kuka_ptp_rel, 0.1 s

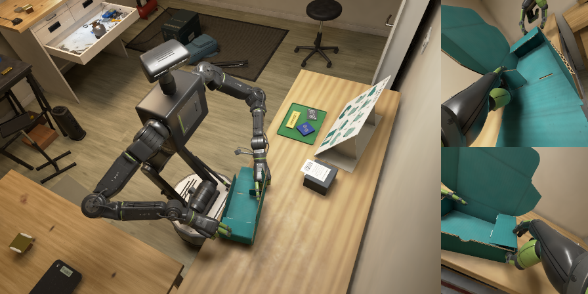R joints -46 73 25 129 37 -31 52, 399 -336 933, 27 22 -94, 96 0 28, 53, tips 18 26 124, 24 94 124, 5 94 125, -10 41 66, -21 39 59. L joints 46 29 -73 100 43 -31 11, 457 -63 860, 19 -33 -93, -46 80 -38, 0, tips 20 -89 78, 26 -142 98, 6 -40 64, -10 -38 58, -22 -38 54. Torso joints 453. Base. Camera 751 -705 2138, -36 49 -79, 87 47 -11

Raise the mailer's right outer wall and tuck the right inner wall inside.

R: PTP_REL {A1 -0.03, A2 -0.03, A3 0.05, A4 0.03, A5 0.01, A6 -0.03, A7 -0.02}
R: GRIP(50.0)
L: PTP_REL {A1 -0.10, A2 0.18, A3 0.37, A4 0.69, A5 -0.22, A6 0.29, A7 0.13}
